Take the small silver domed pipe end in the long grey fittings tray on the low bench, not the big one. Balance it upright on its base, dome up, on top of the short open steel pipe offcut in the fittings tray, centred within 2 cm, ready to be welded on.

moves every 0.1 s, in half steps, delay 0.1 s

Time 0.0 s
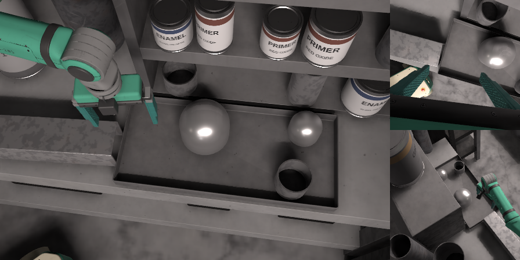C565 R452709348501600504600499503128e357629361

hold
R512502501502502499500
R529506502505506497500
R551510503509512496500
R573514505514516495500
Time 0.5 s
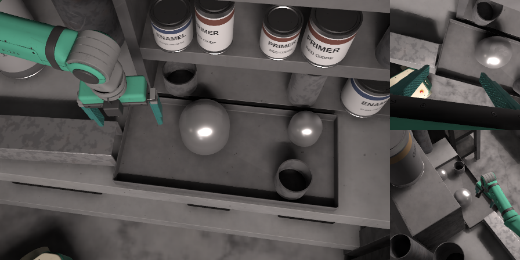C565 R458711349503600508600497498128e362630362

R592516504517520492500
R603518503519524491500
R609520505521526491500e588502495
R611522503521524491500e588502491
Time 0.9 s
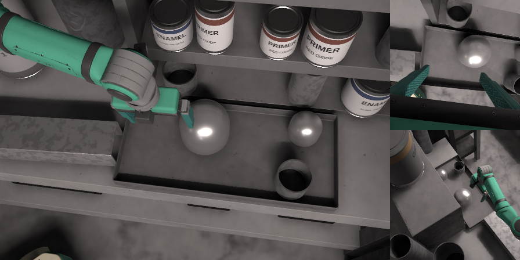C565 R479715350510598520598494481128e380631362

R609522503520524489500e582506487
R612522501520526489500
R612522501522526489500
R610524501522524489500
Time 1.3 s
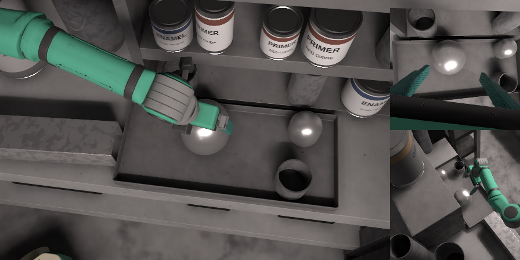C565 R503720350521593530592492462128e398633358

R609526503522524489500
R609528505520526489500
R607532504520526489500
R606534506522524489500e566518464
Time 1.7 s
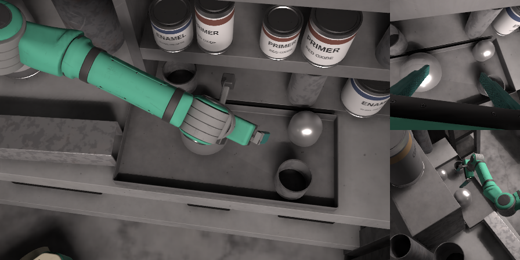C565 R526726351533586539583493445128e414637352

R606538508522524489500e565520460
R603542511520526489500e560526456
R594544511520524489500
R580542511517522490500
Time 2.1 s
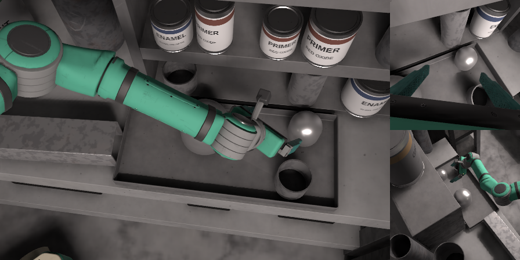C565 R547735353545578544572497430128e428642342

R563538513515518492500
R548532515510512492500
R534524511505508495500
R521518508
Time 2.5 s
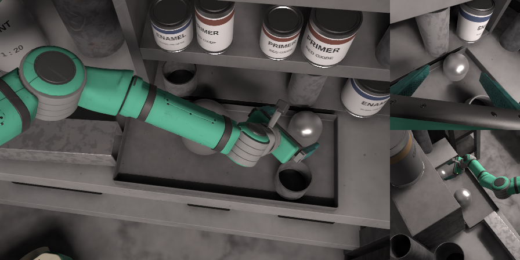C565 R558742356553573544565500424128e435647335

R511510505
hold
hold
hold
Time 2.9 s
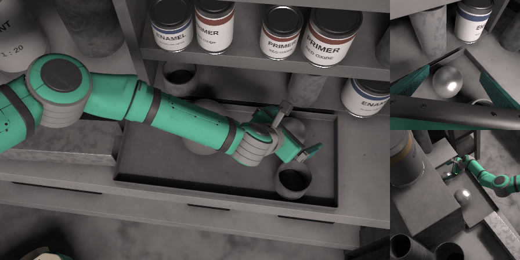C565 R560743357553572544564500423128e436648333

hold
R498500499500500500480
R488506499497500503500
R474516497494500509500
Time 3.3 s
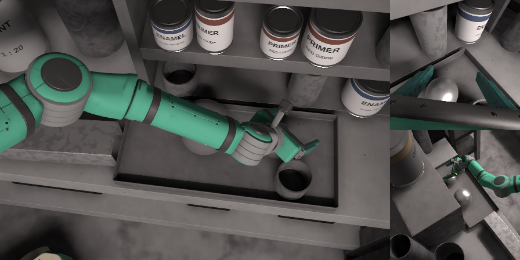C565 R559744357552573544564500423108e436648334

R464528494490500514500
R462540502488498515500
R477546515491498512500
R497540520
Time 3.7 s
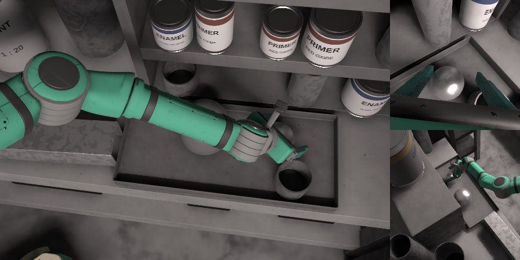C565 R553751357545580539564501424108e435649334

R505538514
R504540501494500498460
R509518498497500497460
R508502494498502499460
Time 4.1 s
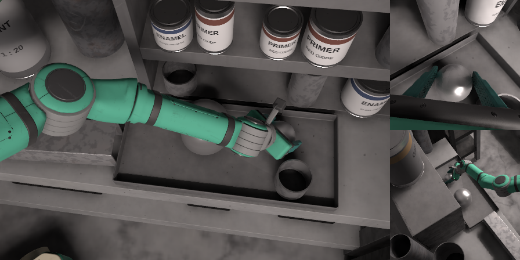C565 R553756360544581539565501424084e437651331

R506502493498502499490
R503502497498500499490
R503502497499500498490
hold
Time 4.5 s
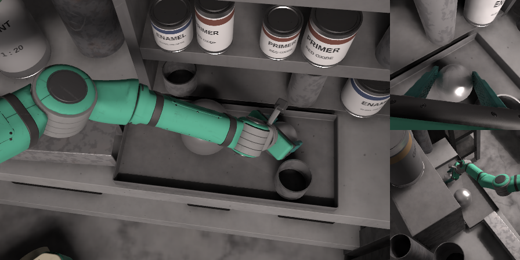C565 R554756359544581539565501424084e437651330

hold
hold
hold
R499492498
R497478495
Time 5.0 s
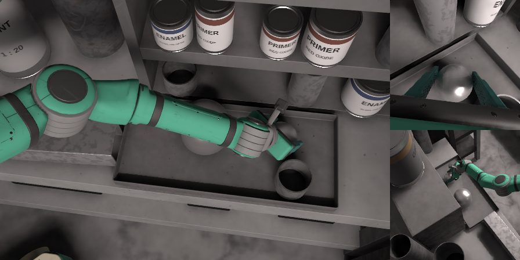C565 R554756359545581539565501424084e437651331

R491456495498502499500e483466533
R482440489500506500500
R469426477500510500500
R458422464499514502500
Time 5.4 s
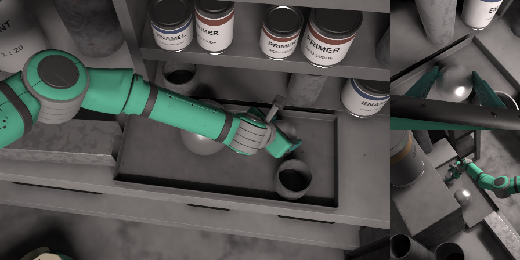C565 R551747357546581537562500422084e431644340

R456430455499514502500
R461446446500514500500
R478462442500512500500
R493476448500510500500
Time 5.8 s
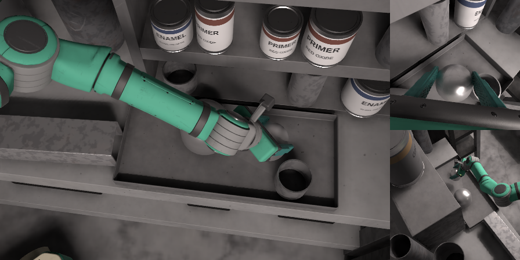C565 R542734346550581532554500416084e422637348

R505486460
R507494473500504500500
R506496487
R501496496
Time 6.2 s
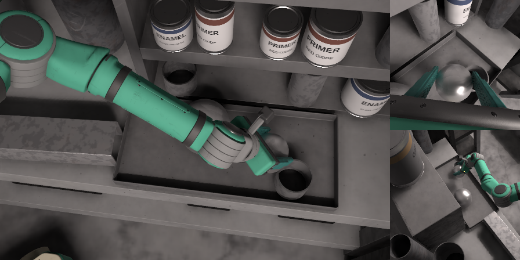C565 R543733339551581530550500414084e423636347

hold
hold
R505496497
R512498493
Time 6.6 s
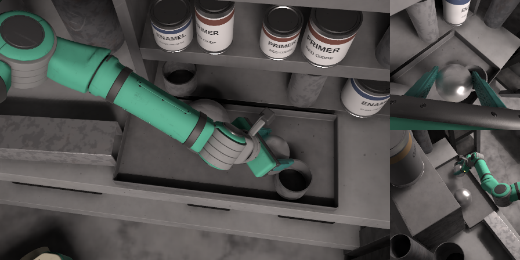C565 R544732339551581530550500414084e423636347

R520498487
R526496482
R531496477
R535496476
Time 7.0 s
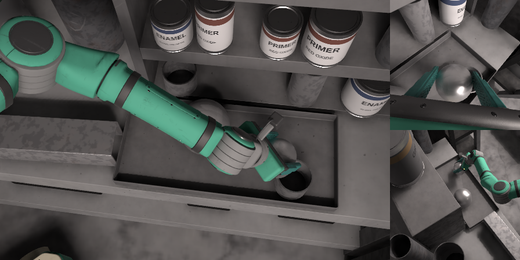C565 R549733335551581530550500414084e429637343

R538498475e538496473
R537500477
R532504480
R528508483
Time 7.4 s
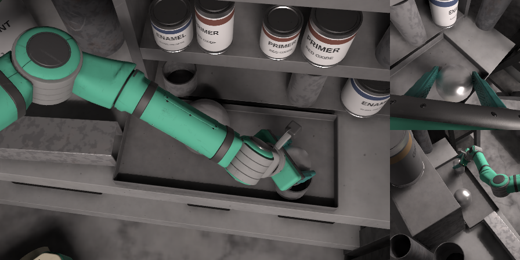C565 R557733330551581530550500414084e437637338

R518514486
R510518492
R503516497
R501512498
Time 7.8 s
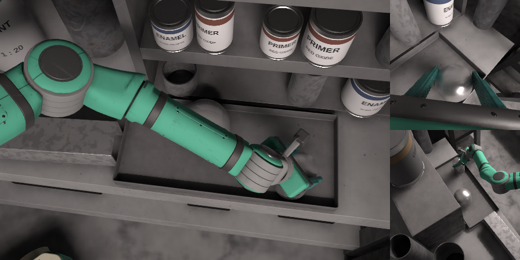C565 R560737329551581530550500414084e439640334

R500506500
R500504500
hold
hold
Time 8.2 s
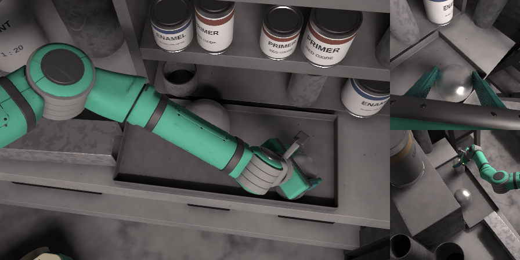C565 R560738329551581530550501414084e440641333

R500498500
hold
hold
R500498500500500500500
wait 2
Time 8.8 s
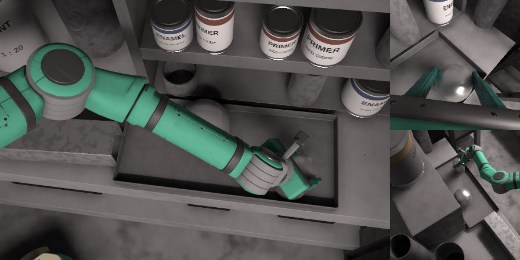C565 R560738329551581530550501414084e440641334

hold
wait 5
R500500500500500500526
hold
hold
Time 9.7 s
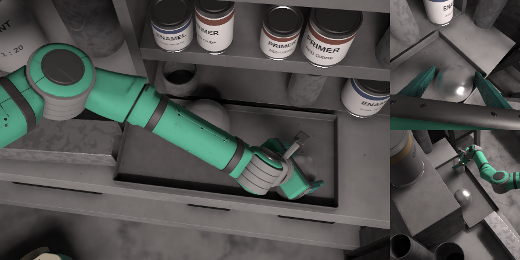C565 R560738329551581530550501414110e440641333

hold
R498498499500500500518
R491490495
R484478491498500499500
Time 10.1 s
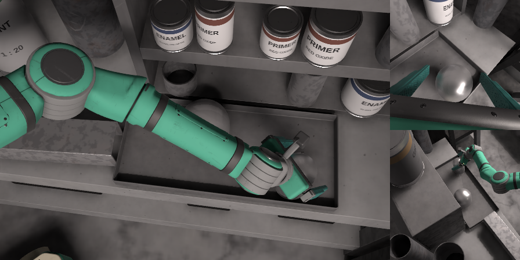C565 R559738328551581530550501414128e439640334

R473458484
R462438479
R455424473
R453420475
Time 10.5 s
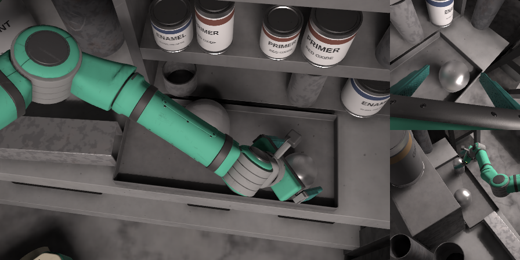C565 R552725324551580530550500414128e433634341

R457424476499500502500
R463434477e482452522
R472448482
R478464488
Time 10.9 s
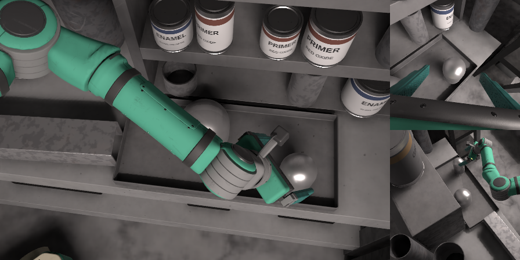C565 R544711319551581530550500414128e429625346

R489482493
hold
R500498500
hold
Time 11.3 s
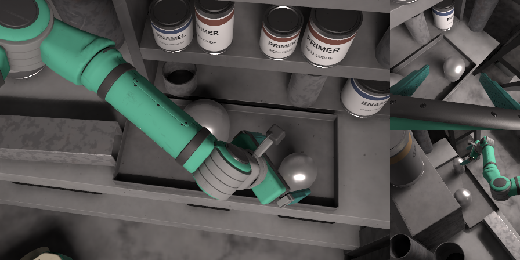C565 R543709318551581529550500414128e428623347

hold
hold
hold
hold
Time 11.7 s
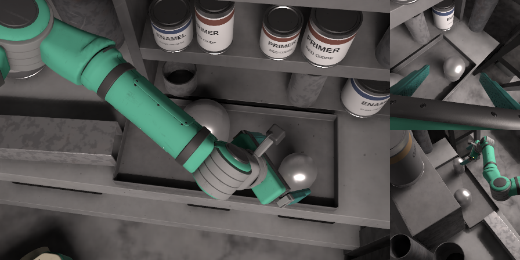C565 R543708318551581529550500414128e428623347

hold
hold
hold
hold
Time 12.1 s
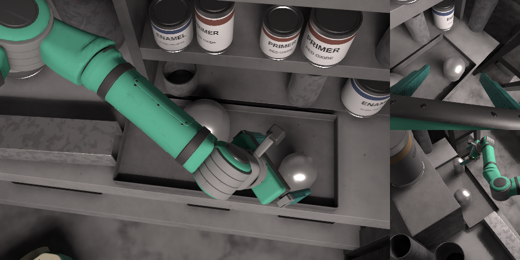C565 R543709318551581529550500414128e428623347

done
